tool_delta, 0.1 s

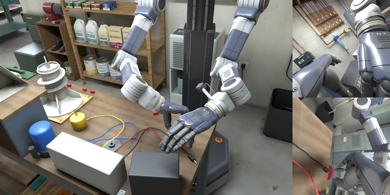R 87 570 579, 27 82 -50, 90 -3 44, 25, tips 15 19 124, 15 74 126, 6 43 74, -10 40 66, -22 39 59. L 56 514 479, -46 85 -27, 73 53 43, 96, tips 15 12 123, 21 -102 125, 4 -107 125, -13 -107 122, -28 -104 102. Base. Camera 675, -4 57 82, 100 7 0

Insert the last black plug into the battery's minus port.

R515506525498500493501t500500500i500500500m500500500r500500500l500500500 L500500500t500500500i500496498r500501500 B500500500
